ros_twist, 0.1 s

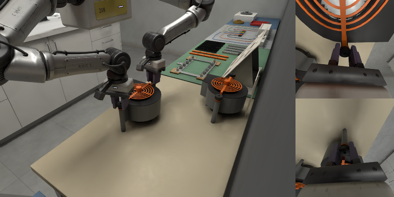R 311 -257 133, 0 0 -100, -97 -25 0, 25. L 315 -21 134, 0 0 -100, -97 23 0, 27. Base. Camera 711 -693 535, -45 71 -54, 85 53 -1

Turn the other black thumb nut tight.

right_twist: {linear: {x: -0.004, y: -0.002, z: -0.002}, angular: {x: 0.00, y: 0.00, z: -2.03}}
right_gripper: {position: 0.000}
left_twist: {linear: {x: 0.000, y: 0.000, z: 0.000}, angular: {x: 0.03, y: -0.03, z: -2.05}}
left_gripper: {position: 0.000}
cmd_vel: {linear: {x: 0.000, y: 0.000}, angular: {z: 0.00}}
